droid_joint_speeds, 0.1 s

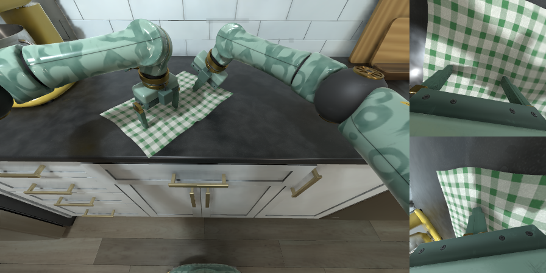R joints 101 6 -86 48 117 -68 -95, 707 31 182, 29 49 -82, -37 -74 -57, 0. L joints 106 28 -88 93 124 -119 -25, 559 139 180, 11 13 -99, 77 -64 0, 110. Torso joints 228. Base. Head 0 50. Camera 191 0 507, 64 0 -77, 0 -100 0

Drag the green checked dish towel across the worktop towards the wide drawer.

[0.00, 0.00, 0.00, 0.00, 0.00, 0.00, 0.00, 1.00, 0.00, 0.00, 0.00, 0.00, 0.00, 0.00, 0.00, 0.00, 0.000, 0.000, 0.000, 0.00, 0.00, 0.00]
